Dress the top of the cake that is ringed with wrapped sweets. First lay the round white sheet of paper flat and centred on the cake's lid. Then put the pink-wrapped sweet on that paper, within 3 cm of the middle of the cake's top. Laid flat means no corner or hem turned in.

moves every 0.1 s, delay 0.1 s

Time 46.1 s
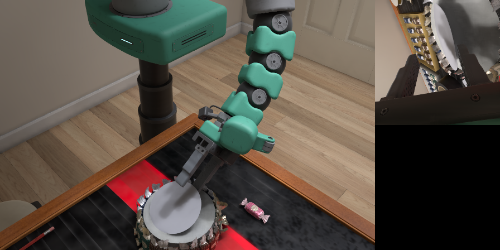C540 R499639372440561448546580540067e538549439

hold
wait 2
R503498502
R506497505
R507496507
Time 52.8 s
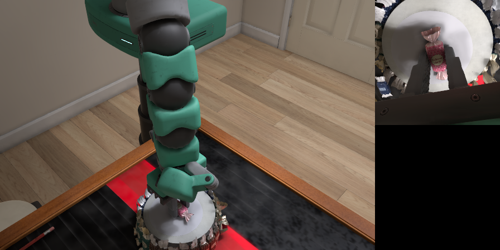C540 R495652368500600500573500568022e485538401

hold
hold
hold
R500499500500500500522
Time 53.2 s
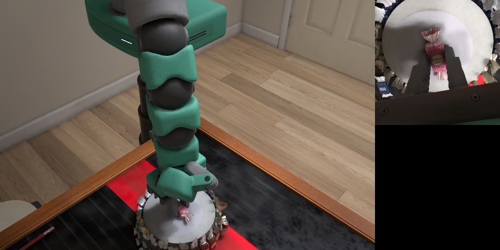C540 R494653368500600500573500568022e484538402

hold
hold
hold
hold
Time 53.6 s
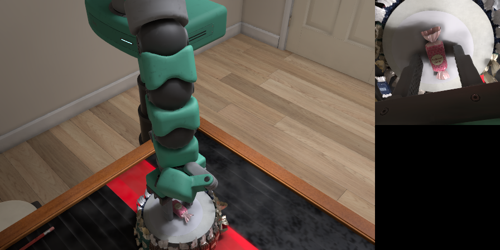C540 R494653368500600500573500568044e484538402

hold
R501487501
R501474502
R500461504
R499454506
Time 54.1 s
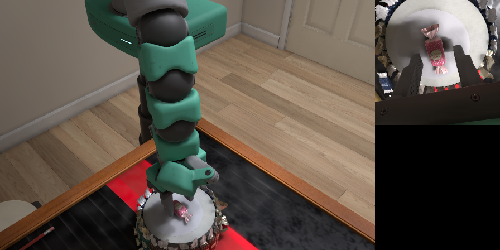C540 R495647369500600500573500568044e484534403

R498452511
R498453513
R498461514
R499471511e491479514
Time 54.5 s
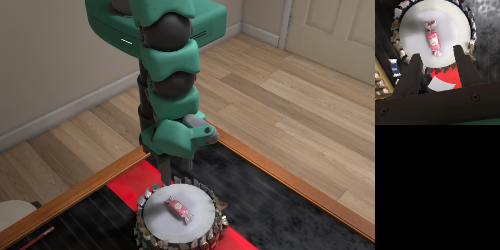C540 R494628373500600499573501568044e480517411

R499485507
R500495503
hold
hold
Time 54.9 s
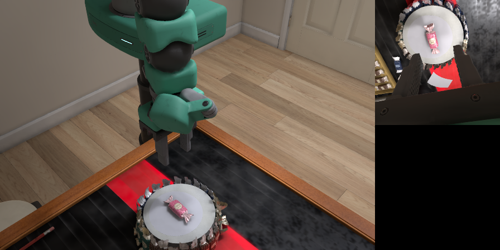C540 R493620376500600500574500568044e477511414

hold
hold
R500498500
hold
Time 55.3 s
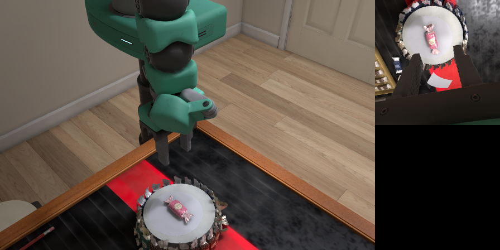C540 R493620376500600500574500568044e478511414

hold
hold
hold
hold
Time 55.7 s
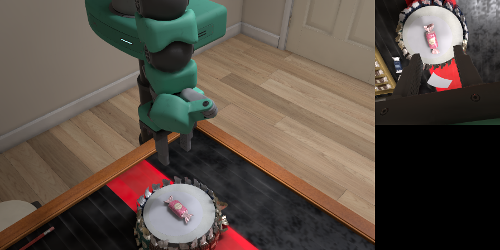C540 R493620376500600500574500568044e477511414

done
